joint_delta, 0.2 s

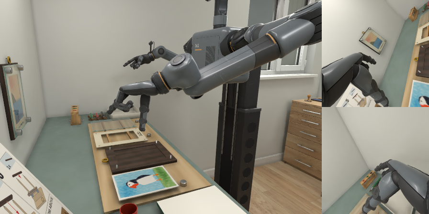R joints -49 33 61 135 -112 52 -110, 368 -471 359, 75 34 -56, 39 -92 -3, 71, tips 17 -13 122, 29 105 124, 6 44 75, -13 40 67. L joints 42 96 -68 116 27 -5 44, 599 297 247, 43 -2 -90, -69 63 -34, 71, tips 17 13 122, 29 -105 124, 6 -44 75, -13 -40 66. Torso joints 729. Base. Camera 735 886 425, -38 -89 -23, -92 39 0

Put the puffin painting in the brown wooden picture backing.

R500499498500499499499501t500500500i500500500m500500500r500500500 L492508491490650441514501t500500500i500500500m500500500r500500500 B500500500
